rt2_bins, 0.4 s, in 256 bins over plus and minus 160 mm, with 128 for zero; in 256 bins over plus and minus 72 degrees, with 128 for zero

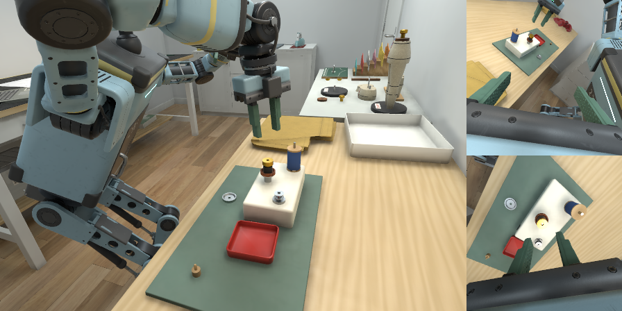R 490 -307 198, 9 -1 -100, 89 45 8, 40. L 446 102 281, -11 -89 -44, -96 -2 29, 110. Camera 397 -863 420, 2 89 -45, 100 -6 -6

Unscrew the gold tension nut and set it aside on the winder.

0 129 136 114 130 135 57 162 128 128 128 128 128 128 0
